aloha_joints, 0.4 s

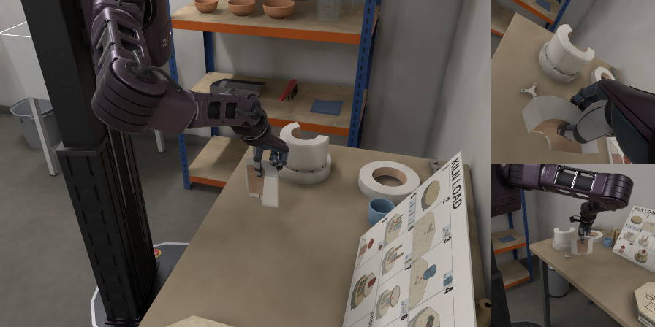R joints 74 75 -108 126 55 -38 19, 365 -212 132, -8 -9 -99, 71 70 -12, 24, tips 16 25 105, 20 62 106, 4 61 104, -8 33 56, -17 33 50. Torso joints 760. Base. Camera 383 -1045 712, -6 83 -56, 100 6 -2
[1.293, 1.315, -1.877, 2.208, 0.957, -0.656, 0.331, 0.29, 0.016, 0.025, 0.105, 0.020, 0.062, 0.106, 0.004, 0.061, 0.104, -0.008, 0.033, 0.056, -0.017, 0.033, 0.050, 0.760, 0.000, 0.000, 0.000]

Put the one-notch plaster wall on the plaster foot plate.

[1.513, 1.117, -1.775, 2.233, 1.180, -0.897, 0.416, 0.11, 0.017, 0.056, 0.091, 0.019, 0.046, 0.102, 0.004, 0.047, 0.099, -0.008, 0.034, 0.056, -0.017, 0.033, 0.049, 0.760, 0.000, 0.000, 0.000]
